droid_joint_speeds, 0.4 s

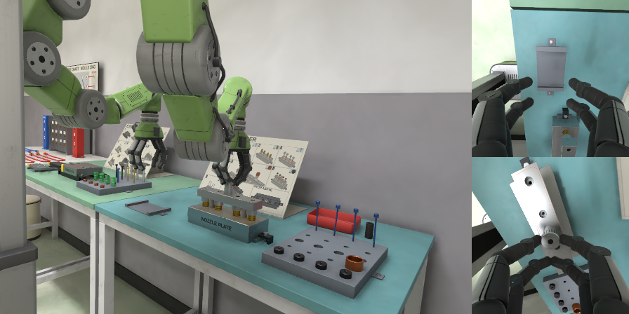R joints -27 15 19 84 107 162 155, 488 6 123, 0 0 -100, 94 -35 0, 23, tips 18 -19 146, 18 20 146, -18 6 142, -18 -5 142. L joints 21 -24 72 64 123 144 -78, 433 335 128, 0 0 -100, 100 0 0, 54, tips 18 35 147, 18 -35 147, -18 -35 147, -18 35 146. Torso joints 837. Base. Camera -197 -546 299, 78 62 -12, 63 -78 6

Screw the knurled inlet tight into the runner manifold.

[0.00, 0.00, 0.02, -0.03, 0.04, -0.04, -0.16, 0.75, 0.000, -0.018, 0.002, 0.000, 0.017, 0.001, 0.000, 0.023, 0.004, 0.000, -0.024, 0.004, 0.00, 0.00, 0.00, 0.00, 0.00, 0.00, 0.00, 0.57, 0.000, 0.000, 0.000, 0.000, 0.000, 0.000, 0.000, 0.000, 0.000, 0.000, 0.000, 0.000, 0.000, 0.000, 0.000, 0.000]
